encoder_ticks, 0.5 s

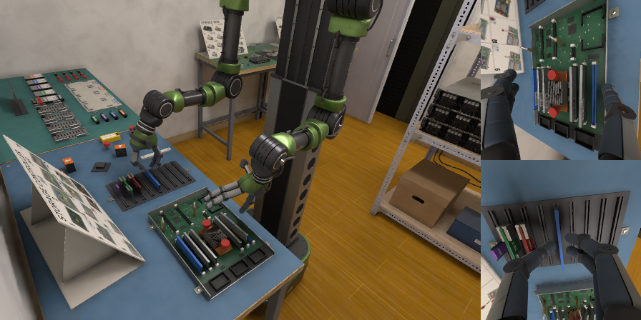R joints -7 -3 102 -9 -63 -166, 499 -186 67, -5 0 -100, -99 11 5, 14, tips 0 -16 146, 12 15 146, -12 15 146. L joints 6 -8 111 13 -112 -27, 452 168 101, 46 -44 -77, -79 19 -58, 126, tips 0 75 146, 12 -74 147, -12 -74 146. Torso joints 752. Base. Camera 908 609 702, -62 -55 -57, -70 71 7
1972,2013,3211,1947,1332,162,14,0,-16,146,12,15,146,-12,15,146,2114,1954,3308,2192,769,1743,126,0,75,146,12,-74,147,-12,-74,146,752,0,0,2048

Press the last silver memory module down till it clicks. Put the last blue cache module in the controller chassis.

1972,2012,3211,1947,1331,162,14,0,-16,146,12,15,146,-12,14,146,2009,1965,3322,2006,764,1560,126,0,75,145,12,-74,146,-12,-74,146,752,0,0,2048
